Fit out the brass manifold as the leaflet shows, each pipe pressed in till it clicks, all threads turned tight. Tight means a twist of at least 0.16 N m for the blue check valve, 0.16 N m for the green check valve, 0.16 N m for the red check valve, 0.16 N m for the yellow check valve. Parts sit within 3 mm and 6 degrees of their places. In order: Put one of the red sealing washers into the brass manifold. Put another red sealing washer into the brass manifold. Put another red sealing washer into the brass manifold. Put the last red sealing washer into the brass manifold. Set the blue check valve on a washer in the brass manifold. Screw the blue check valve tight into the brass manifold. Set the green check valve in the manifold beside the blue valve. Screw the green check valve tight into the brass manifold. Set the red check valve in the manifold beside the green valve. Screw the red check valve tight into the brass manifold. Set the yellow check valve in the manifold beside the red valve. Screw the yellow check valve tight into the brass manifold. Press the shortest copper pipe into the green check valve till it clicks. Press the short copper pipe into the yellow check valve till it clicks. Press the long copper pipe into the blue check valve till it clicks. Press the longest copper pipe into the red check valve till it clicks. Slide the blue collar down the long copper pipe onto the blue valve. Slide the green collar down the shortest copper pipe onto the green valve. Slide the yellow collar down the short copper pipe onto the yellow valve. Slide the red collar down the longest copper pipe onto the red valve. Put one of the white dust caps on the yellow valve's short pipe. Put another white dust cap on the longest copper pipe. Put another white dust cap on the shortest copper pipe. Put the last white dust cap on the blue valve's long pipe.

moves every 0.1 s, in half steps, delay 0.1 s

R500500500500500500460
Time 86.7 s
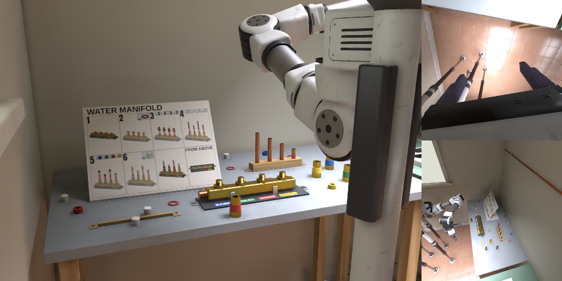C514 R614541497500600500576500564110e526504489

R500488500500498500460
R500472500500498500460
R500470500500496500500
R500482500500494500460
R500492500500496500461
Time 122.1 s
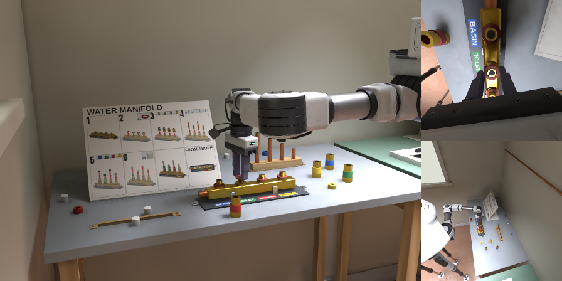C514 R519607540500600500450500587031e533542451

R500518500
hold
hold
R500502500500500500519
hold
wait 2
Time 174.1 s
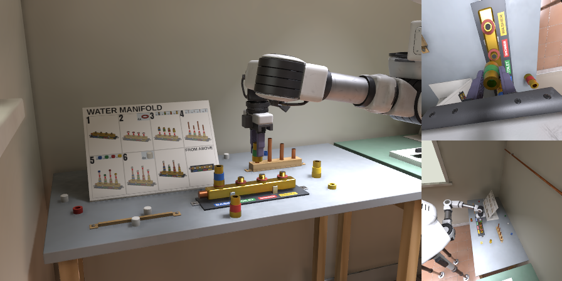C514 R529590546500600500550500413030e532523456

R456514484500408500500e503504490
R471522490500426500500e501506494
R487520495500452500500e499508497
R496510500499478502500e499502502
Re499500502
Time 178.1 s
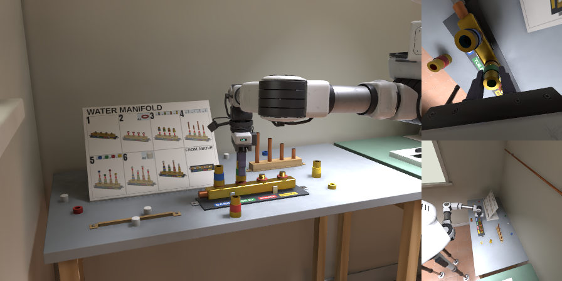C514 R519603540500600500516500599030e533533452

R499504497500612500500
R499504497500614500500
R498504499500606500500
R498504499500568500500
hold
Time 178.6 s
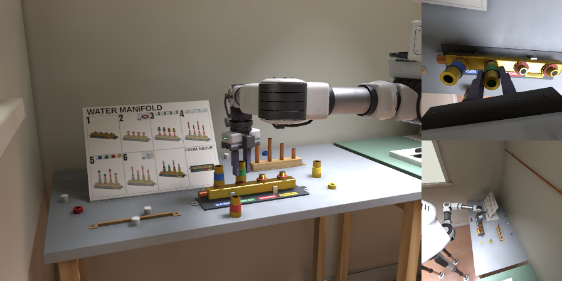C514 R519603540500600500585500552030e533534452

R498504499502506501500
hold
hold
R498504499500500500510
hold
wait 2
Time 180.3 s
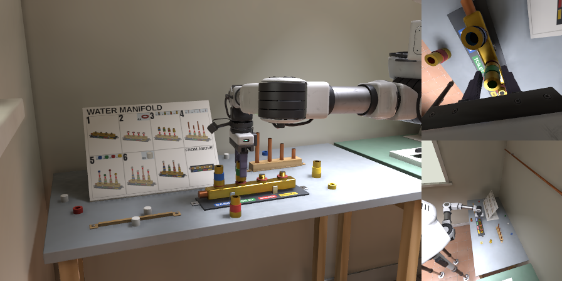C514 R519604540500600500463500593040e533534451

R500500500500386500500
R500500500500388500500
R500500500501388498500e501500498
R500500500501388498500
R500500500500386500500
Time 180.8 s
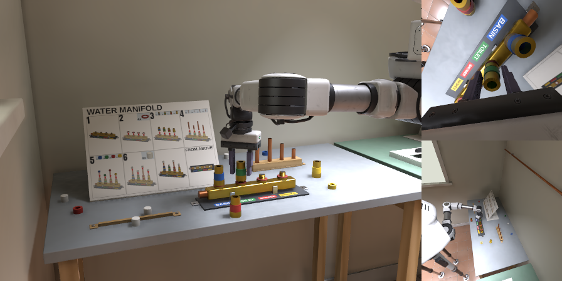C514 R519604540500600500401500516040e533533452

R500498500500386500500
R502500501500388500500e500498500
R500500500500388500500
R500500500500388500500
R500498500500386500500
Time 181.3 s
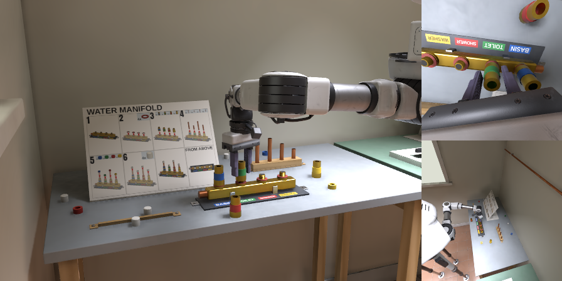C514 R519603540500600500436500423040e533531452

R500500500501386498500
R500500500501388498500e500500500
R500500500500388500500
R500500500500388500500
R500500500500388500500
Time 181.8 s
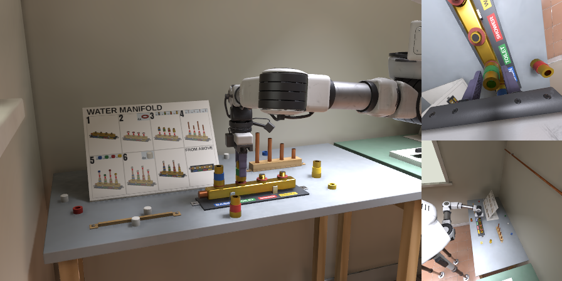C514 R519603540500600500523500403040e533530452

R500500500500386500500
R500500500498394499500
R500500500499432497500
hold
hold
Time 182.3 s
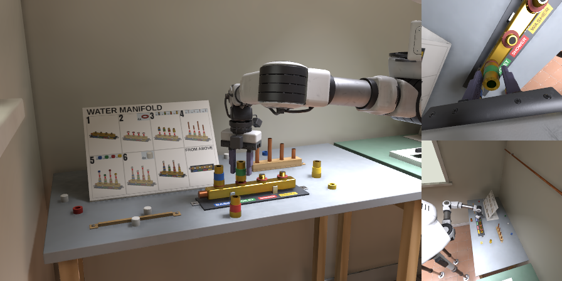C514 R519603540500600500591500460040e533527453

hold
R500500500500500500460
hold
hold
hold
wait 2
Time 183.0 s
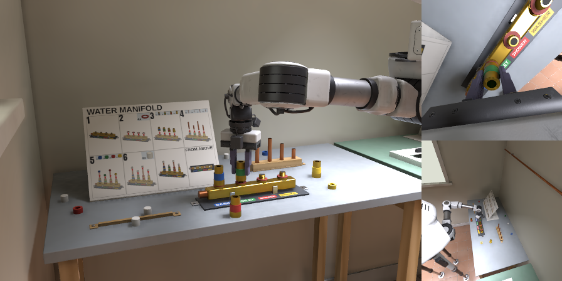C514 R519603540501600500592499460030e533527453

R500500500499524502500
R500500500501568503500e500512496
R500500500502602501500
R500500500500612500500
R500500500502612501500
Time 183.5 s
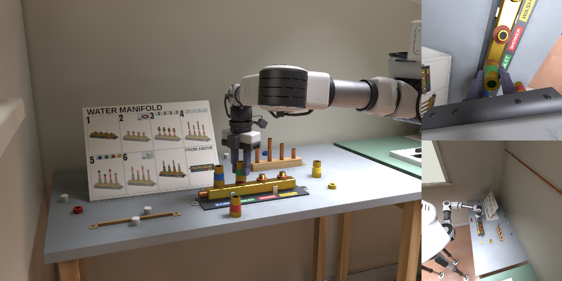C514 R519603540500600500559500419030e533529453

R500500500502612501500
R500500500500614500500
R501500498500614500500
R501500498502614501500
R501500498500612500500
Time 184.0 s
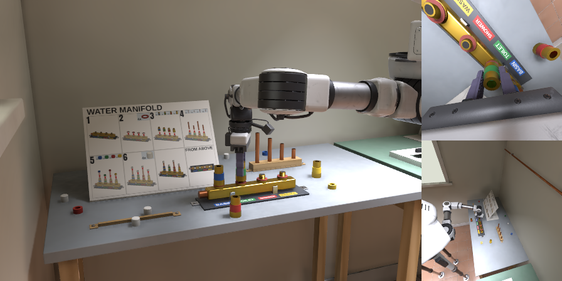C514 R519603541500600500461500408030e533530452

R501500498500612500500e500512496
R501500498500614500500
R501500498500614500500
R501500498500612500500
R501500498500612500500
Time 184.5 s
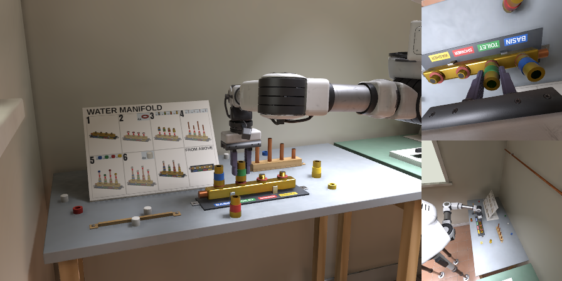C514 R519603541500600500401500487030e533532452

R501500498500614500500
R501500498500614500500
R501500498500612500500
R501500498500612500500
R501500498500614500500
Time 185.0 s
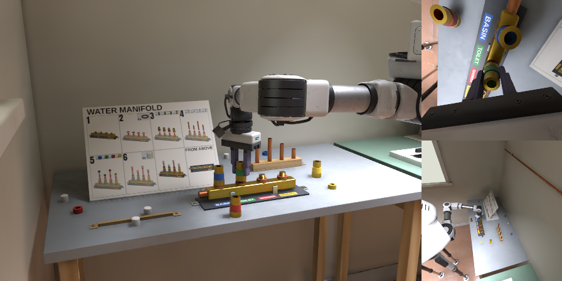C514 R519604541500600500430500571030e532533452

R501500498502614501500e501510498
R500500500502612501500
R500500500500612500500
R500500500500614500500
R500500500502614501500
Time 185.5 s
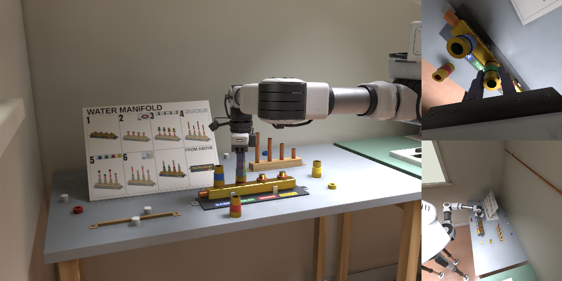C514 R519604541500600500535500594030e532534452

R500500500500612500500
R500500500500588500500
R500500500500546500500
hold
hold
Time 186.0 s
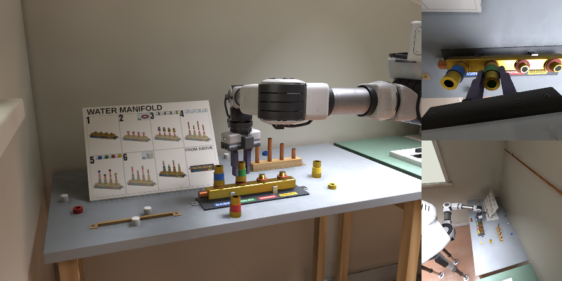C514 R519604540500600500588500548030e532535452

hold
R500498500500500500510
hold
hold
hold
hold
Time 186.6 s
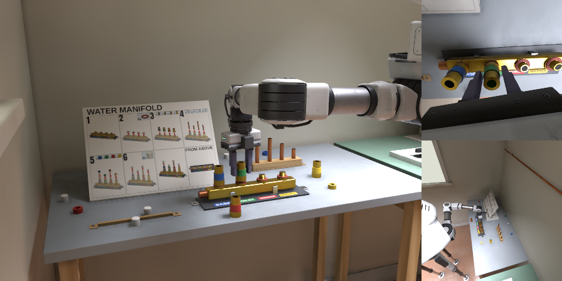C514 R519603540500600500588500547040e532534452

hold
R500502500500474500500
R500502500500430500500e500502500
R500500500500400500500
R500498500500390500500
R500500500500386500500e500498500
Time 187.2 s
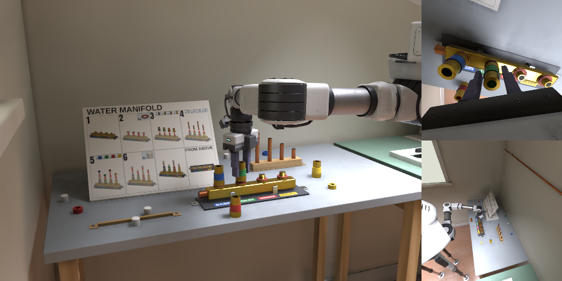C514 R519604541500600500560500580040e533535452

R500500500500386500500
R500500500500388500500
R500500500500388500500e500502496
R501500498501386498500
R500500500501386498500
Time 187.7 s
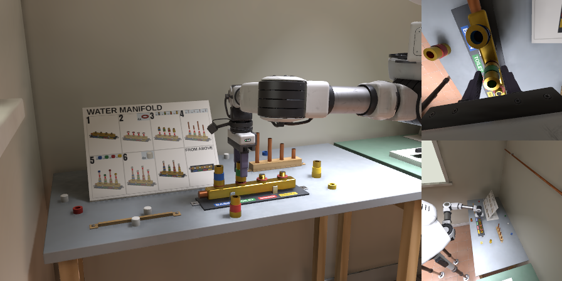C514 R519603540500600500453500588040e533534452

R500502500500388500500
R500500500500388500500
R500500500500386500500
R500500500500386500500
R500500500500388500500
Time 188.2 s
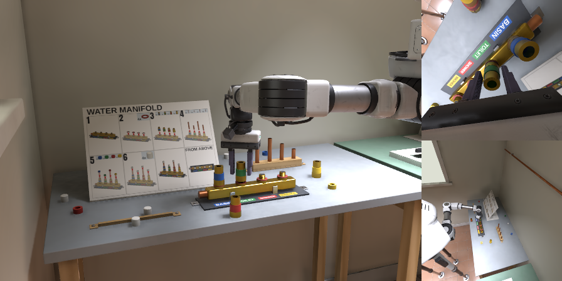C514 R519604540500600500400500505040e533532452

R500500500500388500500
R500500500500386500500e501498498
R500500500500386500500
R500500500500388500500
R500500500500388500500
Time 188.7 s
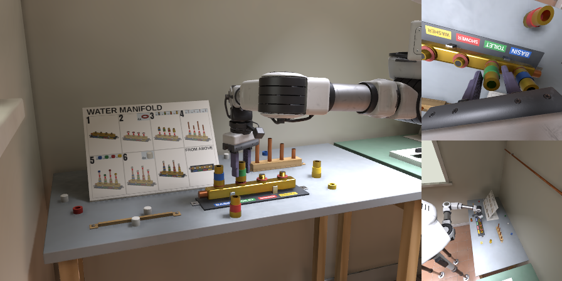C514 R519604540500600500445500417040e533531452

R500500500501388498500
R500500500501386498500e500502500
R500500500500386500500
R500500500500388500500
R500500500500388500500
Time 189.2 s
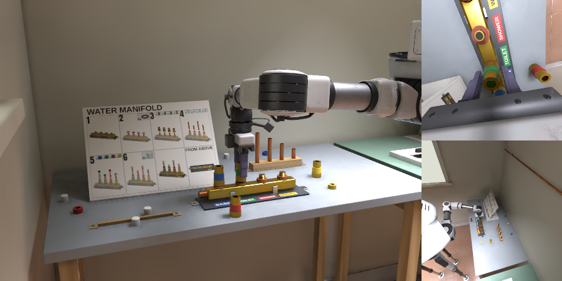C514 R519604540500600500543500410040e533530452

R500500500500386500500
R500500500498412499500
R500500500498456499500
R500500500500488500500
hold
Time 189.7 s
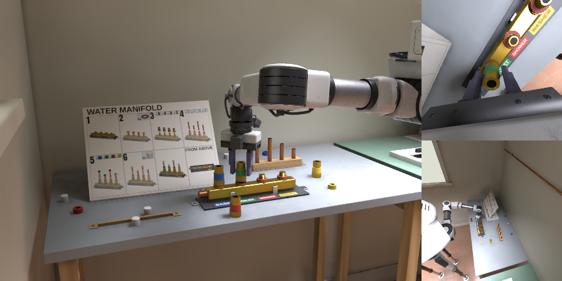C514 R519604540500600500592500460040e533528453

hold
R500500500500500500460
hold
hold
hold
hold
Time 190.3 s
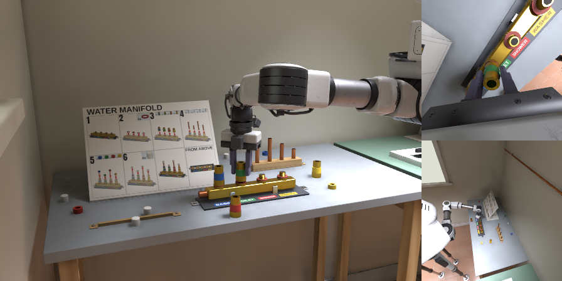C514 R519604540500600500592500460030e533528453

hold
R500500500500526500500
R500500500500570500500
R500500500500600500500
R500500500500610500500e499514497
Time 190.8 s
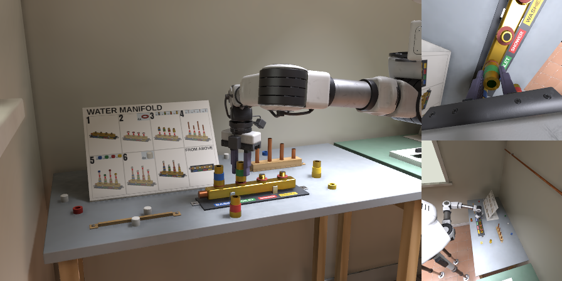C514 R519604540500600500574500433030e533528452

R500500500500614500500
R500500500500614500500
R501500498500614500500
R501500498500614500500
R501500498500612500500
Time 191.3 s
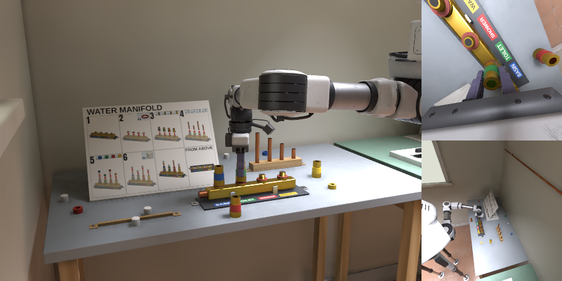C514 R519604541500600500470500405030e533531452

R501500498500612500500
R501500498500614500500
R501500498500614500500
R501500498502614501500
R501500498502614501500e501514494
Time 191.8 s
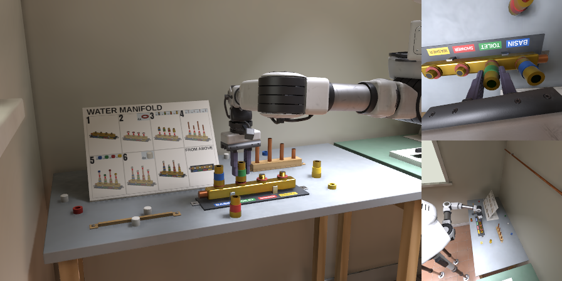C514 R519604541500600500406500467030e533532452

R501500498500612500500
R501500498500612500500
R501500498500614500500
R501500498499614502500
R499500497499614502500
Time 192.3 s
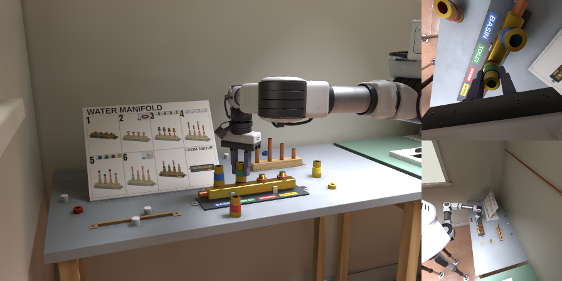C514 R519604541500600500430500572030e532534452

R499500497500614500500
R499500497502612501500
R500500500502612501500
R500500500499614502500
R500500500501614503500e500510500
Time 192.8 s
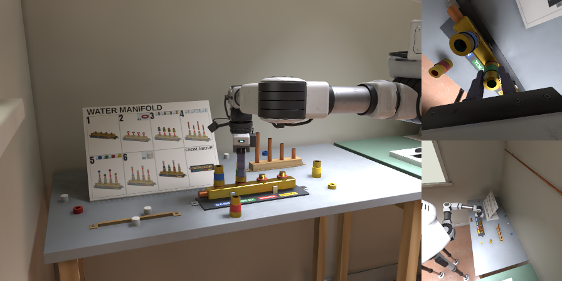C514 R519604541500600500516500599030e532534452

R498500499502614501500
R498500499500614500500
R500500500500588500500
R500500500500544500500
hold
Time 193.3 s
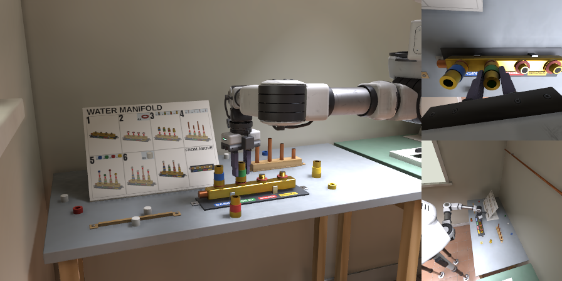C514 R519604540500600500587500549030e532535452

hold
R500500500500500500510
hold
hold
hold
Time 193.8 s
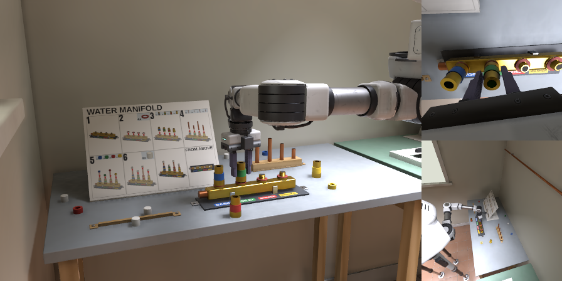C514 R519604540500600500588500547040e532535452

R500500500500492500500
R500500500500454500500
R500500500500412500500
R500500500500392500500
R500500500500388500500
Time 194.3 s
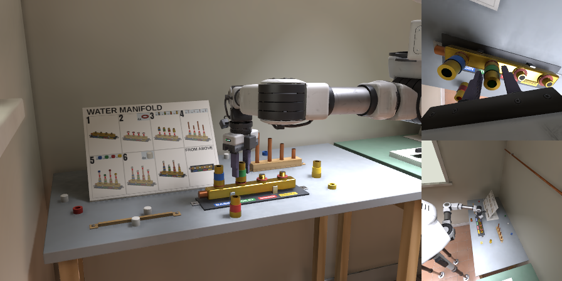C514 R519604540500600500553500585040e532534452

R500500500500386500500e500504500
R500500500500386500500
R500500500500388500500
R500500500500388500500
R500500500500386500500
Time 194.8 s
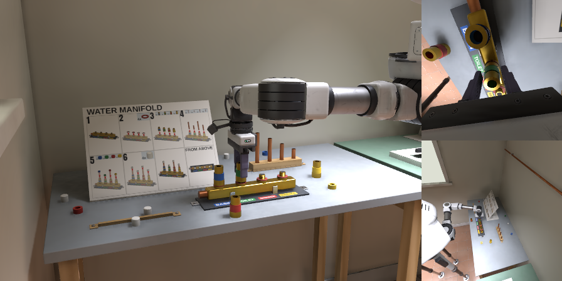C514 R519604540500600500463500593040e532534452

R500500500500386500500
R500500500501388498500
R500500500501388498500e501500498
R500500500500386500500
R500500500500386500500
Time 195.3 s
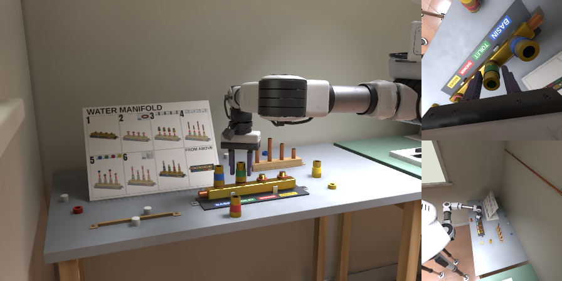C514 R519604540500600500400500506040e533533452

R500500500500388500500e500498500
R501500498500388500500
R500500500500386500500
R500500500500386500500
R500500500500388500500e500500500
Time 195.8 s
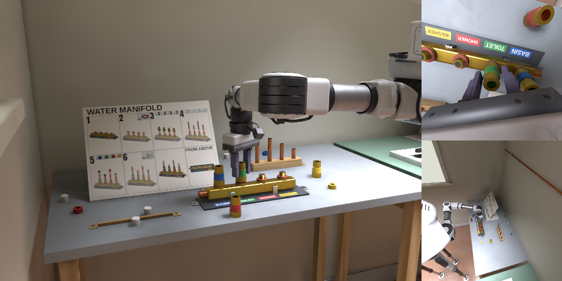C514 R519604540500600500444500417040e533531452

R500500500500388500500
R500500500500386500500
R500500500500386500500
R500500500500388500500
R500500500500388500500
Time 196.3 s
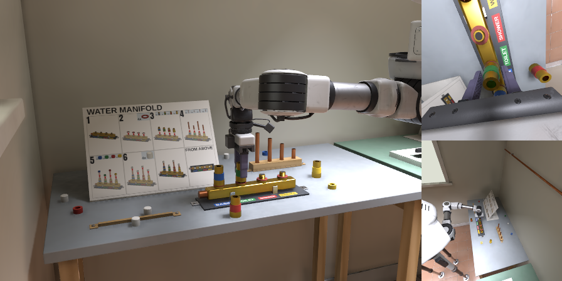C514 R519604540500600500543500409040e533530452

R500500500501386498500
R500500500501394498500e500500500
R500500500500434500500
R500500500500474500500
hold
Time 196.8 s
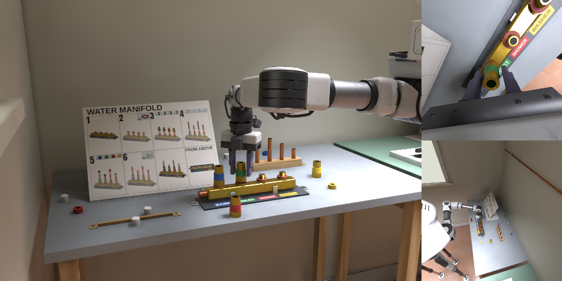C514 R519604540500600500591500460040e533529452

hold
R500500500500502500460
hold
hold
hold
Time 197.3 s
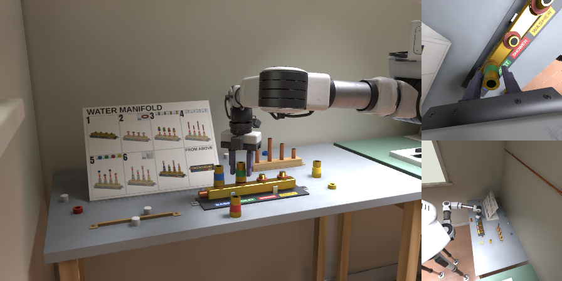C514 R519604540500600500591500459039e533529452

hold
hold
R500500500500508500500
R500500500500546500500
R500500500500588500500
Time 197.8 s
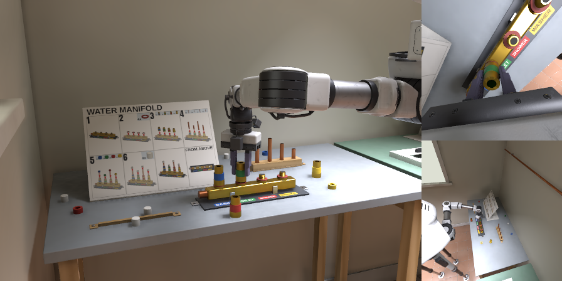C514 R519604540500600500585500447030e533530452

R500500500499608502500
R500500500499612502500
R500500500499612502500
R501500498500614500500
R501500498500614500500e500514496
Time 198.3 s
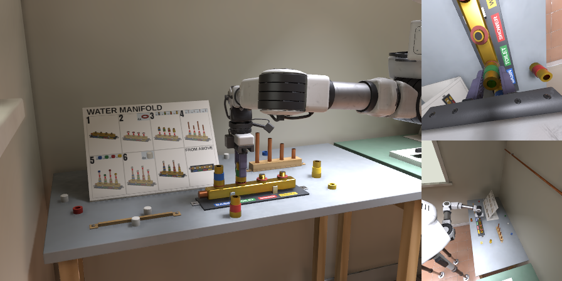C514 R519604540500600500511500401030e533530452

R501500498499614502500
R501500498500612500500
R501500498500612500500
R501500498502614501500
R501500498500614500500
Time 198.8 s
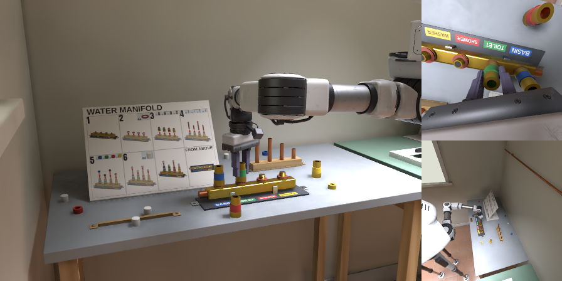C514 R519604541500600500414500448030e533533452

R501500498500614500500
R501500498500614500500
R501500498500612500500
R501500498500612500500
R501500498500614500500
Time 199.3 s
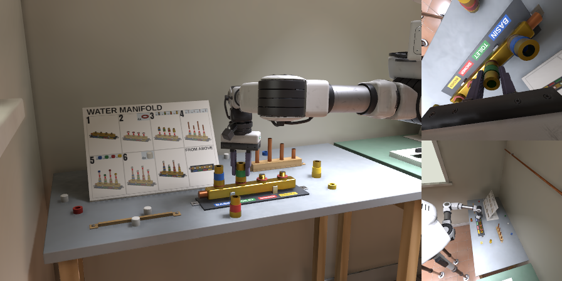C514 R519604541500600500412500547030e532533452

R499500497502614501500
R499500497502614501500e501510498
R499500497499612502500
R498500499499612502500
R498500499502614501500
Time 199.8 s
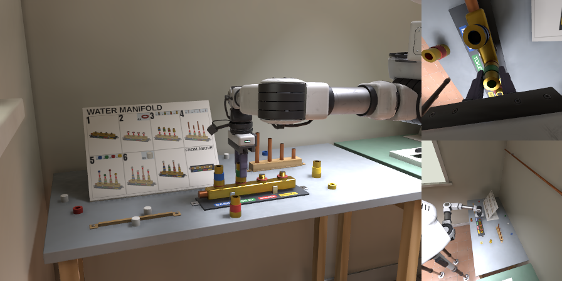C514 R519604541500600500495500600030e532534452

R498500499502614501500
R498500499501614503500
R500500500501612503500
R500500500502606501500
R500500500500568500500
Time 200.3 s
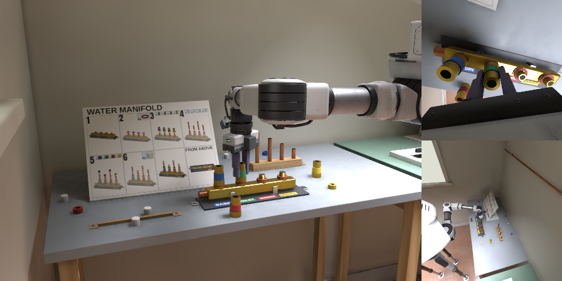C514 R519604540500600500577500564030e532535452

R500500500500526500500
hold
hold
R500500500500500500510
hold
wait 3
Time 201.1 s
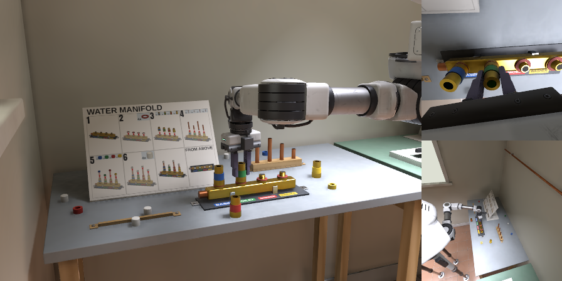C514 R519604540500600500589500547040e532535452

hold
R500500500500492500500
R500500500500454500500e500504500
R500500500500412500500
R500500500500392500500
